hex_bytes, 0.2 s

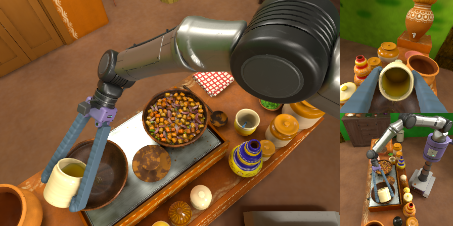R -379 755 174, -50 60 -63, -78 0 63, 110. Camera 1044, -6 87 49, 100 7 0

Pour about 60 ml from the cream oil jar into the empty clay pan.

80E8068037F985D7F978E
